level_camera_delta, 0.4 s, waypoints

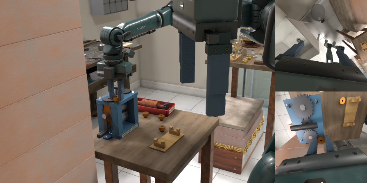R -91 399 1042, 0 100 0, 90 0 -45, 25. L 75 147 400, 0 100 0, -12 0 99, 110. Base. Camera 561, -2 35 94, 100 4 0

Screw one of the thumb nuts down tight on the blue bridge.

R498499497500601501475 L500500499 B500500500
